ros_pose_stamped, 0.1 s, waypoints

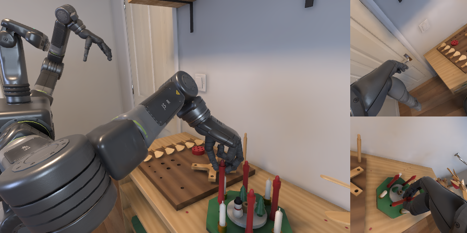R 448 -439 170, 0 0 -100, 77 -63 0, 10, tips 15 33 124, 24 56 125, 6 59 125, -10 40 57, -22 42 51. L 329 304 452, 0 0 -100, -100 0 0, 96, tips 15 12 123, 21 -106 124, 4 -106 125, -13 -107 122, -28 -104 102. Base. Camera 113 -785 437, 49 83 -27, 86 -52 -4
right_pose: {position: {x: 0.4484, y: -0.4393, z: 0.1700}, orientation: {x: -0.904, y: -0.427, z: 0.000, w: 0.001}}
right_gripper: {position: 0.0097}
right_thumb: {thumb_x: 0.0149, thumb_y: 0.0328, thumb_z: 0.1241}
right_index: {index_x: 0.0242, index_y: 0.0556, index_z: 0.1255}
right_middle: {middle_x: 0.0062, middle_y: 0.0594, middle_z: 0.1253}
right_ring: {ring_x: -0.0097, ring_y: 0.0402, ring_z: 0.0569}
right_little: {little_x: -0.0219, little_y: 0.0419, little_z: 0.0508}
left_pose: {position: {x: 0.3292, y: 0.3036, z: 0.4524}, orientation: {x: 0.707, y: -0.707, z: 0.000, w: 0.001}}
left_gripper: {position: 0.0960}
left_thumb: {thumb_x: 0.0150, thumb_y: 0.0120, thumb_z: 0.1231}
left_index: {index_x: 0.0211, index_y: -0.1057, index_z: 0.1242}
left_middle: {middle_x: 0.0040, middle_y: -0.1062, middle_z: 0.1253}
left_ring: {ring_x: -0.0125, ring_y: -0.1069, ring_z: 0.1215}
left_little: {little_x: -0.0281, little_y: -0.1044, little_z: 0.1022}
base: {forward: 0.0000, left: 0.0000, turn_left: 0.000}

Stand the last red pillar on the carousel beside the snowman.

right_pose: {position: {x: 0.4498, y: -0.4366, z: 0.1482}, orientation: {x: -0.904, y: -0.428, z: -0.001, w: 0.000}}
right_gripper: {position: 0.0000}
right_thumb: {thumb_x: 0.0161, thumb_y: 0.0435, thumb_z: 0.1212}
right_index: {index_x: 0.0230, index_y: 0.0518, index_z: 0.1241}
right_middle: {middle_x: 0.0058, middle_y: 0.0545, middle_z: 0.1224}
right_ring: {ring_x: -0.0098, ring_y: 0.0401, ring_z: 0.0569}
right_little: {little_x: -0.0214, little_y: 0.0415, little_z: 0.0511}
left_pose: {position: {x: 0.3288, y: 0.3034, z: 0.4526}, orientation: {x: 0.707, y: -0.707, z: -0.001, w: 0.001}}
base: {forward: 0.0003, left: 0.0005, turn_left: 0.000}
